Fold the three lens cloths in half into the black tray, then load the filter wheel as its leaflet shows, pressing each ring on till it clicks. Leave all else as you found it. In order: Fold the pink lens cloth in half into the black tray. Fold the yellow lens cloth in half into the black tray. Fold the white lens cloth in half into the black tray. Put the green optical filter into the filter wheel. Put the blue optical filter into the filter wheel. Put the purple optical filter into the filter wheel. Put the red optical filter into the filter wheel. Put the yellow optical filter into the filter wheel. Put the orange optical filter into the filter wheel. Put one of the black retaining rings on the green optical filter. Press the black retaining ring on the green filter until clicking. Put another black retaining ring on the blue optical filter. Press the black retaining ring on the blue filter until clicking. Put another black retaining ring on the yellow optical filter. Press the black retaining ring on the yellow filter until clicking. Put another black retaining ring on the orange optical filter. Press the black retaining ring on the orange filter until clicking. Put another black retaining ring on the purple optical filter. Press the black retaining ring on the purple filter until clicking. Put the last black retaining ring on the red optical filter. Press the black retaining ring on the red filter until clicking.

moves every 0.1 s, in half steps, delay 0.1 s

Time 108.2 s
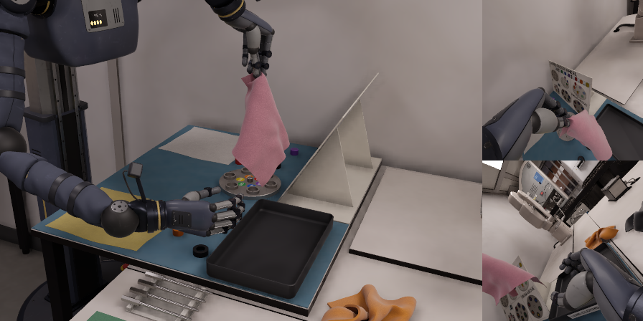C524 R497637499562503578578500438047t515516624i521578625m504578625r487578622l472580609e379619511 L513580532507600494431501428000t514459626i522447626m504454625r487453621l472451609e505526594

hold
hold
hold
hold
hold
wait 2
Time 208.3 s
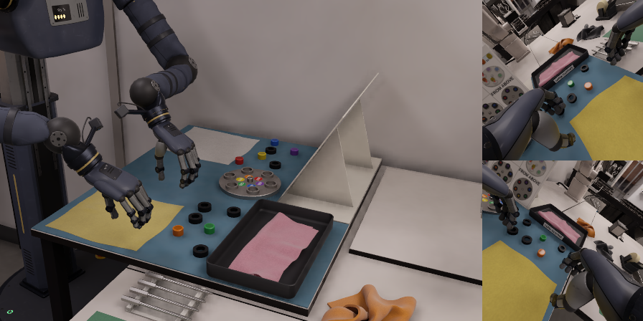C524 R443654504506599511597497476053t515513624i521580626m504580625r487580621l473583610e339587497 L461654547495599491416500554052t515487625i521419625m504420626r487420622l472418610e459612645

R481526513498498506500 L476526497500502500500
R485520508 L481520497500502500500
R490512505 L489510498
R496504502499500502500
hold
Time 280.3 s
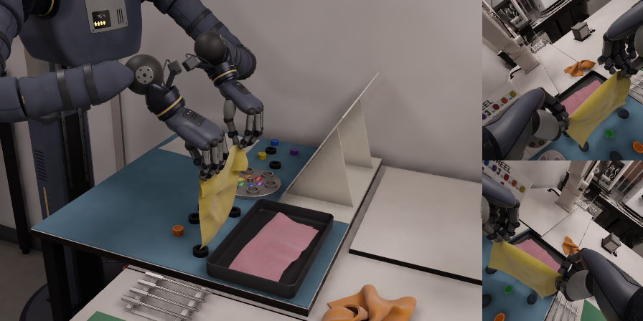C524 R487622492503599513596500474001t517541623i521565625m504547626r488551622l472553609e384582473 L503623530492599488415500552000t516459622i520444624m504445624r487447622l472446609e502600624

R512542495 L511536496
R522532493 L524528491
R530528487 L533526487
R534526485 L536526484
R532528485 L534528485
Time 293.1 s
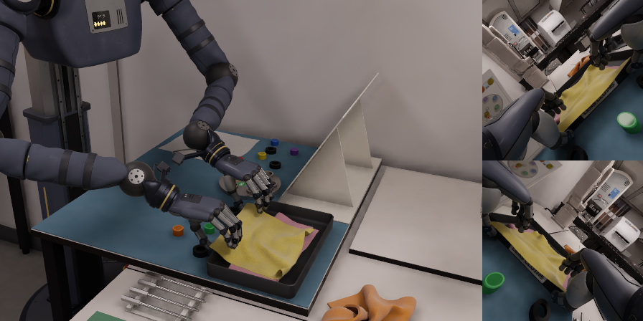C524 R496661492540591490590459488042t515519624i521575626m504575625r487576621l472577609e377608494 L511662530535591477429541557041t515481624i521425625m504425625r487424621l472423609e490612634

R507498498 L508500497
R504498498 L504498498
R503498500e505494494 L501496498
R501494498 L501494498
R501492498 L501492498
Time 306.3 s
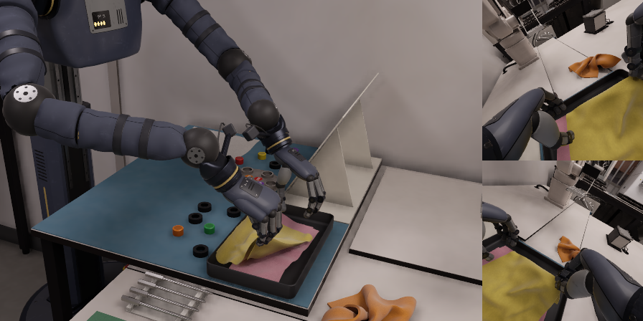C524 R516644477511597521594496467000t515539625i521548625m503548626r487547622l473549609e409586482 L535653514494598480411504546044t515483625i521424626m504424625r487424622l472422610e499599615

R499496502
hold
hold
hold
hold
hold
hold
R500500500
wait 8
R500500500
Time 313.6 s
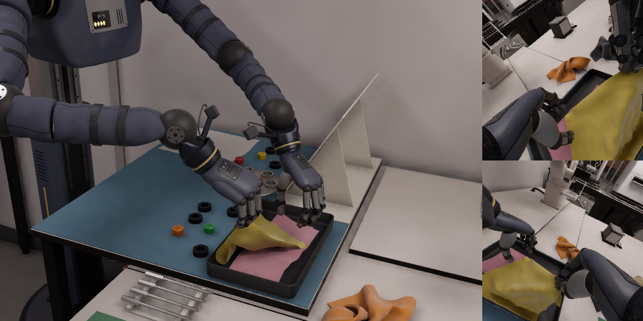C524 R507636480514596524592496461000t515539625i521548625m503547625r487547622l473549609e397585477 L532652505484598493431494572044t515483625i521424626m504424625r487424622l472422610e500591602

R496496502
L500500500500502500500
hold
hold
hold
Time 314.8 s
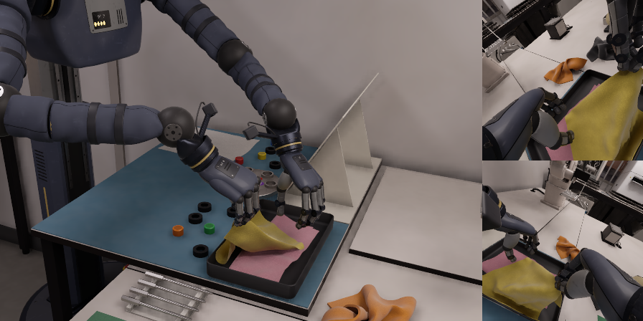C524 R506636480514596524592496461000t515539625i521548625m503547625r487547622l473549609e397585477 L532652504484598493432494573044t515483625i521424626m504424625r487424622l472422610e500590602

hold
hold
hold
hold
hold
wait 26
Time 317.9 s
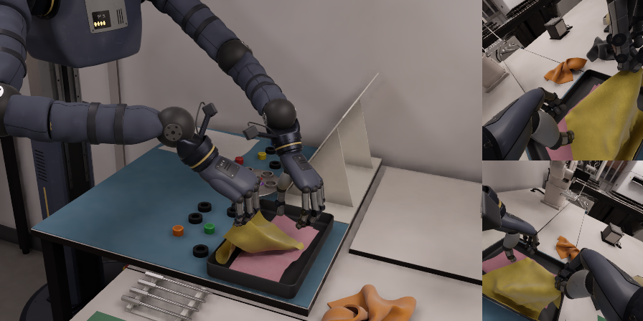C524 R506636480514596524592496461000t515539625i521548625m503547625r487547622l473549609e397585477 L532652504484598493432494573044t515483625i521424626m504424625r487424622l472422610e500590602

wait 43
L498500496499500502500
L498500490497500503500
L496500489497500503500
L496500489497502503500
L495500490496502505500
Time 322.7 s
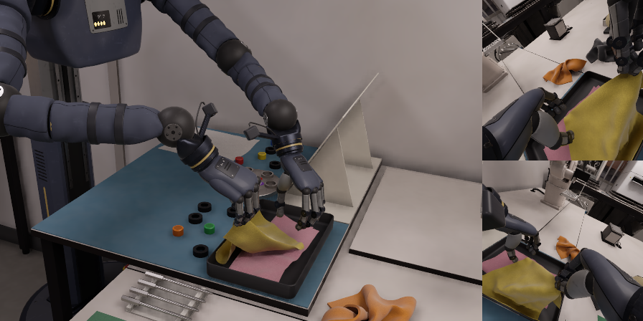C524 R506636480514596524592496461000t515538625i521548625m503547625r487547622l473549609e397585477 L531653502481598492433494574044t515483625i521424626m504424625r487424622l472422610e499590600

L495500490496500505500
L497504492497500503500
L497504492496500505500
L495504490496500505500
L495504490496502505500
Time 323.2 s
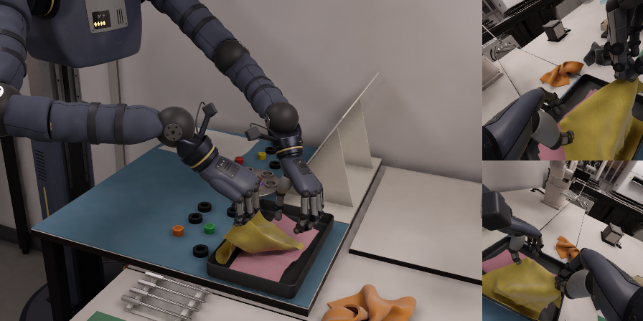C524 R506636480514596524592496461000t515538625i521548625m503547625r487547622l473549609e397585477 L530653500478597489433493574044t515483625i521424626m504424625r487424622l472422610e497590598

L495504490495502503500
L497504492495500503500e500492494
L495506493496500505500e499492492
L495506493e496494489
L494510495497502503500e495498490
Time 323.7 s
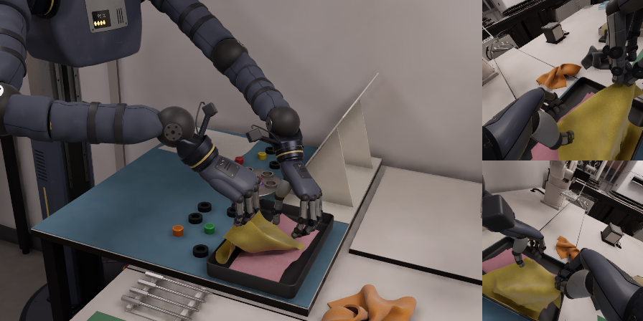C524 R506636480514596524592496461000t515538625i521548625m503547625r487547622l473549609e397585477 L529654497474595485434494575044t515483625i521424626m504424625r487424622l472422610e496588595

L497508495497502503500e495498490
L498510496497500503500e495498490
L497508495
L497510497
L496510499
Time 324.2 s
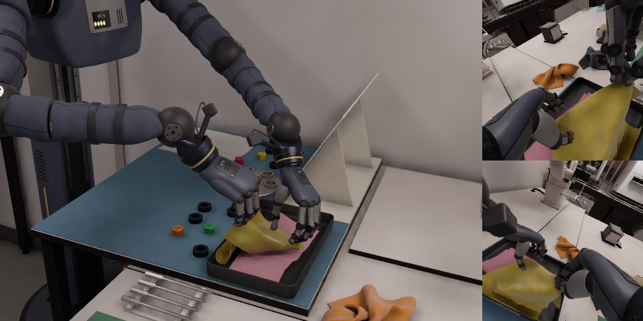C524 R506636480514596524592496461000t515538625i521548625m503547625r487547622l473549609e397585477 L528657496472595484435494576044t515483625i521424626m504424625r487424622l472422610e494588593

L496512499
L496510499
L497512500e498494493
L497512500e498492493
L498510499e497496492
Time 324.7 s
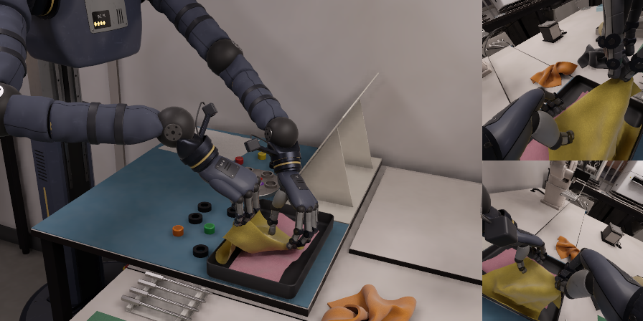C524 R506636480514596524592496461000t515538625i521548625m503547625r487547622l473549609e397585477 L527660496472595484435494576044t515483625i521424626m504424625r487424622l472422610e493587591

L497506500e497500495
Le498500499
hold
hold
hold
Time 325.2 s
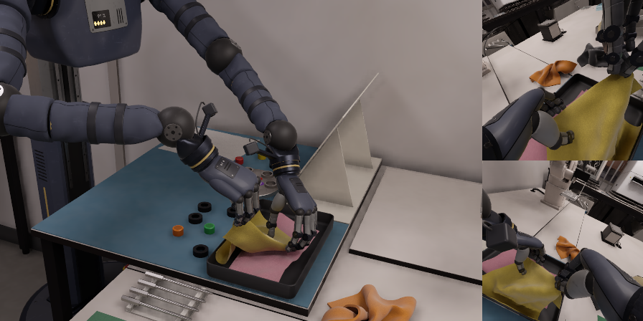C524 R506636480514596524592496461000t515538625i521548625m503547625r487547622l473549609e397585477 L526661496472595484435494576044t515483625i521424626m504424625r487424622l472422610e493587590

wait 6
R500498500e500498494 Le505504504
Re498502493 L500498500e511512509
Re498510493 Le517520515
Re498518493 Le520524517
Re498520493 Le521526518
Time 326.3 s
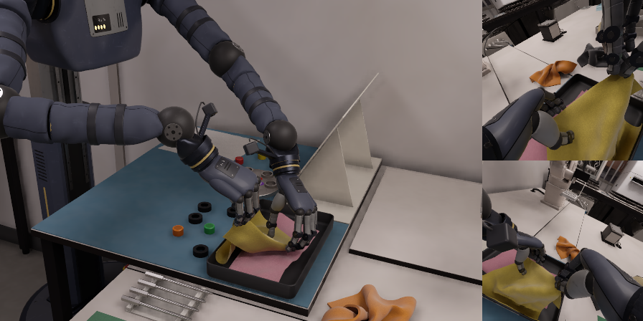C524 R506636480514596524592496461000t515538625i521548625m503547625r487547622l473549609e397586476 L526661496472595484435494576044t515483625i521424626m504424625r487424622l472422610e496591593

R500496500e498522493 L500498500e521528518
Re499524492 Le521530516
Re499526492 L500498500e521530516
Re501526493 Le519530514
Re501524493 Le516528512
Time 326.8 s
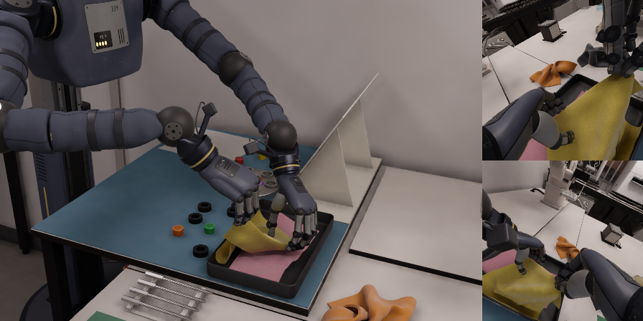C524 R506635480514596524592496461000t515538625i521548625m503547625r487547622l473549609e397593474 L526661496472595484435494576044t515483625i521424626m504424625r487424622l472422610e501599598

Re500522494 Le513526509
R500500500e501518496 L500500500e510522506
Re501516496 Le509516505
hold
R500500500e498508499 Le503508503
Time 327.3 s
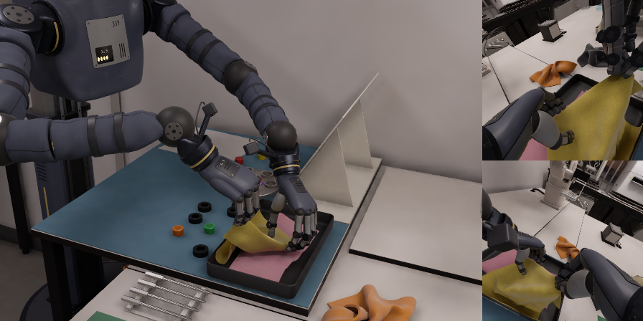C524 R506636480514596524592496461000t515538625i521548625m503547625r487547622l473549609e397598473 L527661496472595484435494576044t515483625i521424626m504424625r487424622l472422610e504604599

hold
hold
hold
hold
R500498500
R500496500
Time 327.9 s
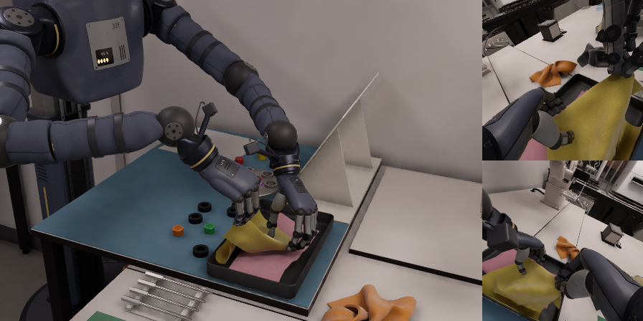C524 R506635480514596524592496461000t515538625i521548625m503547625r487547622l473549609e397598472 L526661496472595484435494576044t515483625i521424626m504424625r487424622l472422610e504604600

R503490500 L498500499500504500500
R503488500 L498500499498506499500
R503484500 L498500496500508497500
R501482498 L498500496501512496500
R503480500 L497498495501516496500
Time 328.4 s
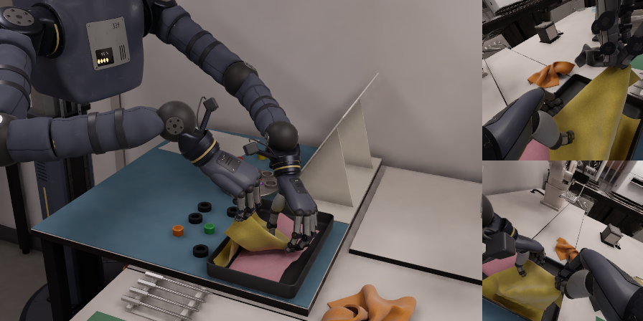C524 R507632480514596524592496461000t515538625i521548625m503547625r487547622l473549609e398597472 L526661495473595485440495580044t515483625i521424626m504424625r487424622l472422610e503604598

R503482500500502500500 L497500495500518494500
R503484500 L494500492500520494500
R501486498 L494500492500522494500
R501490498 L494498492500524494500
R501492498 L494500492500524494500
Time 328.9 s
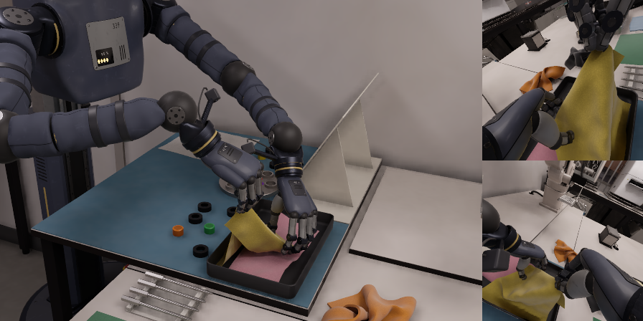C524 R508628479514596524592497460000t515538625i521548625m503547625r487547622l473549609e399595472 L525661493476597491458498591044t515483625i521424626m504424625r487424622l472422610e501603595

L494500492500522494500e493486481
L495500493500518494500e496482483
L497498495500516494500e496484486
L498500496498512496500
L498500496500510497500
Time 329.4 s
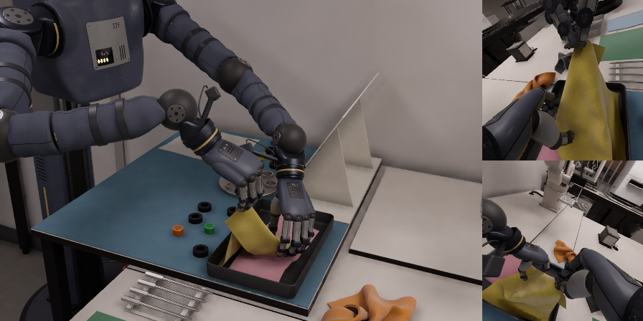C524 R508628479514596524592496460000t515538625i521548625m503547625r487547622l473549609e399595472 L524661491479598494472500596044t515483625i521424626m504424625r487424622l472422610e500599590

L497498497500508497500
L498498499
hold
hold
hold
hold
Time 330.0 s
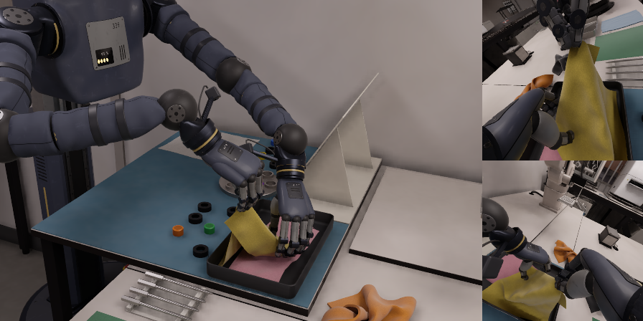C524 R508628479514596524592496460000t515538625i521548625m503547625r487547622l473549609e399595472 L524661491480598494475500597044t515483625i521424626m504424625r487424622l472422610e499599589

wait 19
Lt500498500i500503500m500502500r500502500
Lt500494500i500506500m500505500r500505500l500503500
Li500506500m500505500
Lt500495500i500506500m500505500r500505500l500503500
Lt500495500i500506500m500505500r500505500l500503500
Lt500495500i500506500m500505500r500505500l500503500
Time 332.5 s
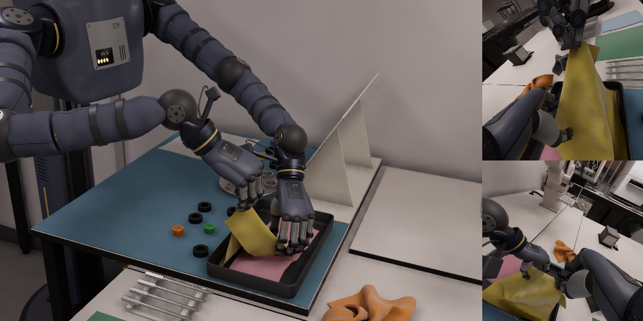C524 R508628479514596524592496460000t515538625i521548625m503547625r487547622l473549609e399595472 L524661491480598494475500597029t515476625i521432626m504431625r487431622l472425610e499599589

Lt500495500i500506500m500505500r500505500l500504500
Lt500495500i500506500m500505500r500505500l500504500
Lt500495500i500507500m500505500r500505500l500505500
Lt500495500i500507500m500505500r500505500l500506500
Lt500495500i500507500m500505500r500505500l500506500
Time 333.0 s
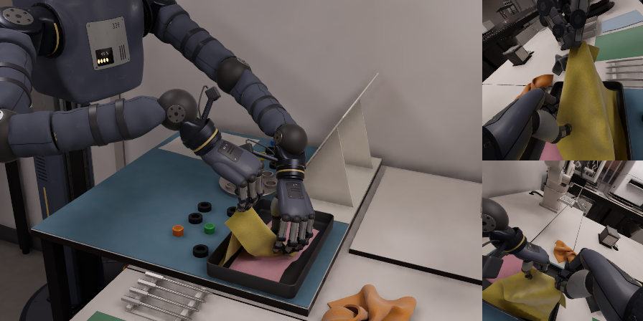C524 R508628479514596524592496460000t515538625i521548625m503547625r487547622l473549609e399595472 L524661491480598494475500597012t515468625i521443626m504439625r487439622l472432610e499599589

Lt500495500i500507500m500505500r500505500l500506500
Lt500494500i500507499m500506500r500505500l500506500
Lt500494499i500507498m500506499r500505500l501506500
Lt500494500m500506500r500505500l501507500
Lt500492500m500505500r500505500l500506499
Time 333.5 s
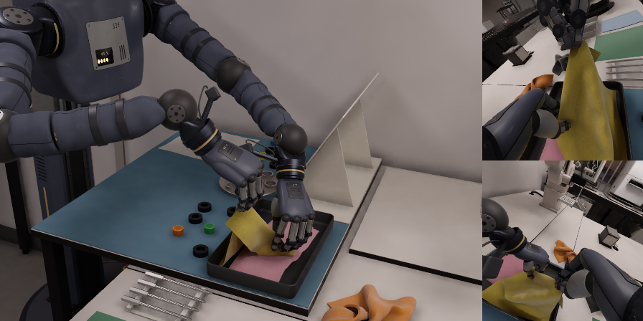C524 R508628479514596524592496460000t515538625i521548625m503547625r487547622l473549609e399595472 L524661491480598494475500597000t515463625i521449626m504448625r487446622l473442610e499599589

Lt500497499i500502499m500505500r500506500l500506499
Lt500493498i500504499m500502499r500505500l500506500
Lt501488496i499507498m501503499
Lt501484495i499509497m501503498
hold
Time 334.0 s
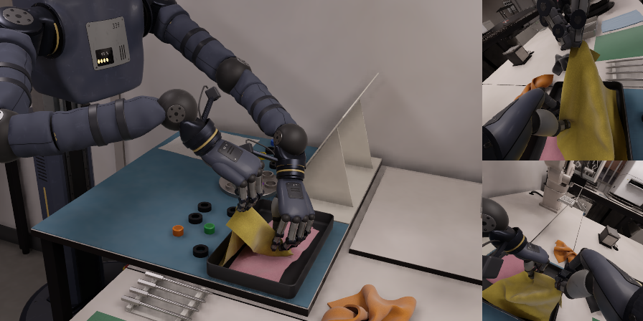C524 R508628479514596524592496460000t515538625i521548625m503547625r487547622l473549609e399595472 L524661491480598494475500597000t515462626i522450626m504450626r487453622l472451609e499599589

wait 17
L502494504500498500500e513490506
L502492507500496500500e519488514
L504490511500496500500
R499498502500498500500 L501488511500496500500
L504484514501494498500
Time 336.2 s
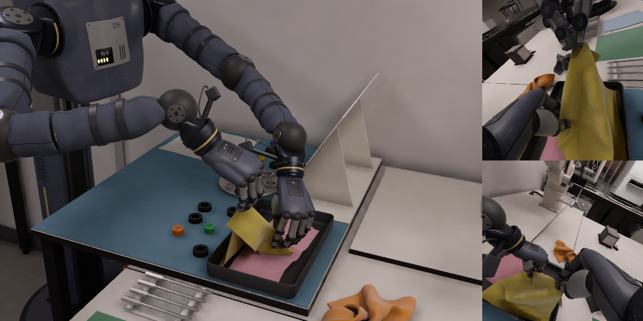C524 R508628479514596524592496460000t515538625i521548625m503547625r487547622l473549609e399595472 L524660493480598494472500596000t515462626i522450626m504450626r487453622l472451609e503597593

L504484514501492498500
L504480517500490500500
R498498499499500502500 L503478518500490500500
L503476521501490498500
R498498499497498500500 L501472523501488498500
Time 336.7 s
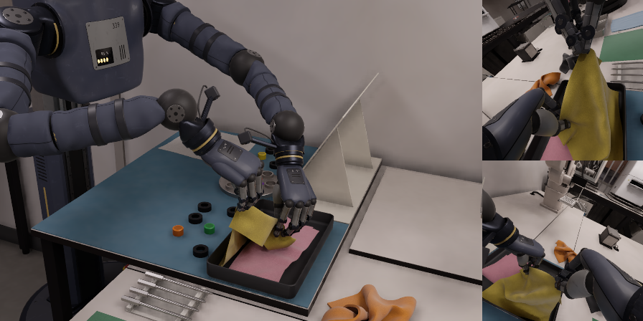C524 R507627479513596523592497461000t515538625i521548625m503547625r487547622l473549609e399595472 L525655497482598493465500594000t515462626i522450626m504450626r487453622l472451609e509595601

R498498499 L500470524500484497500
L500468524501484496500
R500498500499498502500 L499466526501484496500
R498498499 L499464526503482497500e520476526
R497498500 L499464526503482497500e519474524
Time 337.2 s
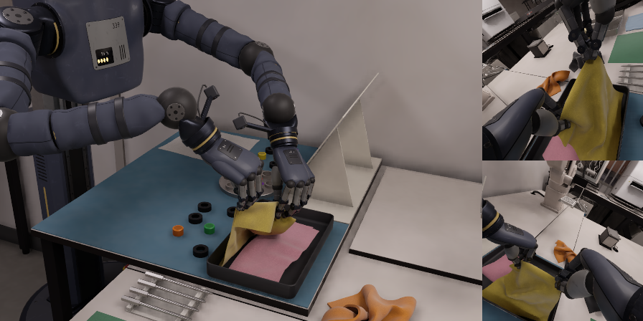C524 R507627479512597522593497462000t515538625i521548625m503547626r487547622l473549609e399594472 L525645504487599491450501587000t515462626i522450626m504450626r487453622l472451609e516591610

R497498500497498500500 L497464524501482496500
R498496499 L494464522501482496500
L493464520504484495500
R498498499 L493466517504486495500
R497498497499498502500 L492468515504486495500
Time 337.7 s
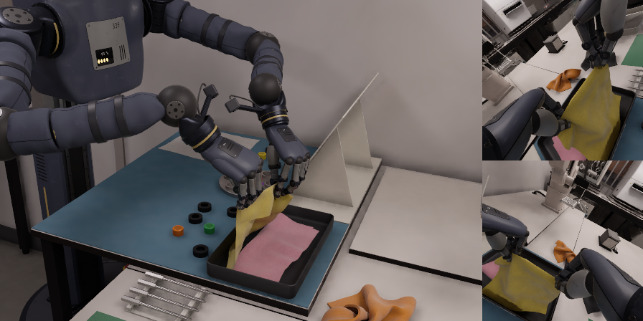C524 R507626479512597521593496463000t516538625i521548625m503547626r487547622l473549609e399594471 L524637509492599491438502579000t515462626i522450626m504450625r487453622l472451609e519586614

L494470513503486497500
L492472512503488497500
L494478510503490497500
Rt500508498 L495480509501492496500
R498498499t500509497i500495498 L496482507501494496500
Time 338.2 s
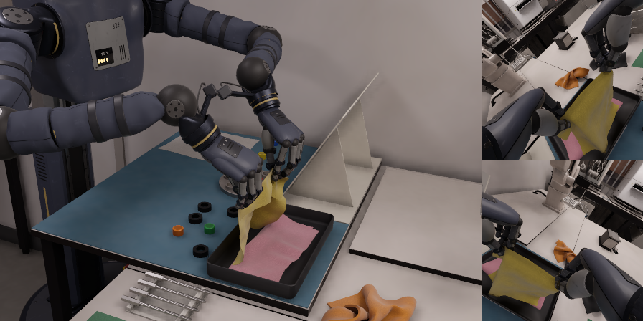C524 R507626478511597521593497464000t516538625i521548625m503548626r487547622l473549609e399594471 L523630512496600492430502571000t515461626i522449626m504450625r487453622l472451609e519583614

R498498499497498500500t500510497 L496484507501494498500
Rt500510496i499494498m501496498 L495486506501494498500
Rt500511496 L496488505
Rt500511496
Ri499494498 L500498503
